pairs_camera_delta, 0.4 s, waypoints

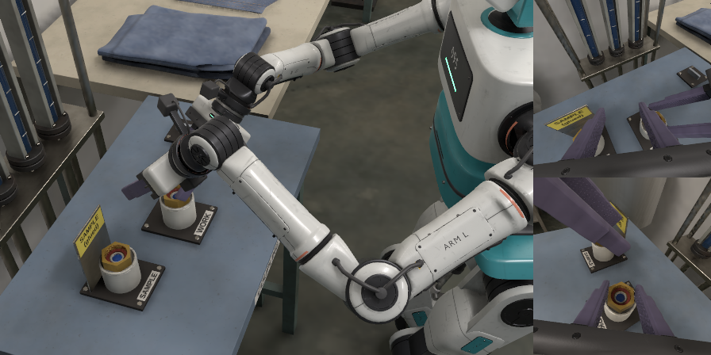R -173 15 1184, -58 79 17, -60 -56 57, 48. L -212 5 1089, -55 21 81, 61 -56 56, 62. Camera 940, -1 -71 -70

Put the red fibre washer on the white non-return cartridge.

R: position x=+14 y=-33 z=-17 grip=+40
